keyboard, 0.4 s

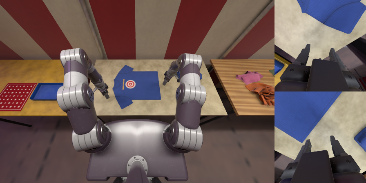R 272 778 554, -4 99 10, 64 -5 77, 65. L -276 777 413, 0 100 -1, 64 -1 -77, 65. Base. Head 0 60. Camera 912, 0 87 50, 100 0 0

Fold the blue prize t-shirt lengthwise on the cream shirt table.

R> a19 f24 s17 k1 q13 l1 x6 L> d22 f25 w30 e14 x6
